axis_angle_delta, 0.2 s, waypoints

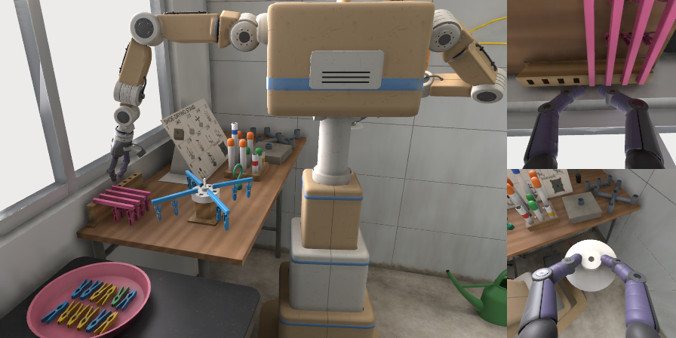R 338 -119 234, 49 58 -65, 76 -64 0, 27, tips 0 -22 146, 0 21 147. L -1 736 126, 7 31 -95, -98 20 0, 20, tips 0 18 146, 0 -18 146. Base. Camera -1175 173 648, 92 7 -38, 7 -100 -1

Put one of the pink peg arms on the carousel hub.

right position: 0.0 0.0 0.0; rotation: 0.93 -0.37 0.06 0.1; gripper: 1.2; thumb: 0.0 0.7 -0.2; index: 0.0 -1.0 -0.3
left position: 0.1 -0.1 -2.0; rotation: -0.73 0.06 -0.69 0.1; gripper: 2.0; index: 0.0 0.0 0.0
base: 0.0 0.0 0.0
